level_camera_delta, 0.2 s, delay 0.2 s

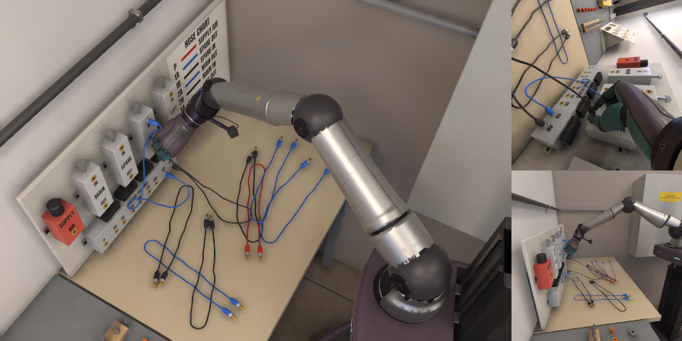R -254 1088 866, -58 77 27, -42 1 -91, 1, tips 18 36 124, 16 58 125, 7 45 62, -10 44 56, -22 42 51. Base. Camera 1280, 0 80 59, 100 0 0

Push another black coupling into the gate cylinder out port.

R494499503499497500499t498519493i503481492m500500500r500500500l500500500 B500500500
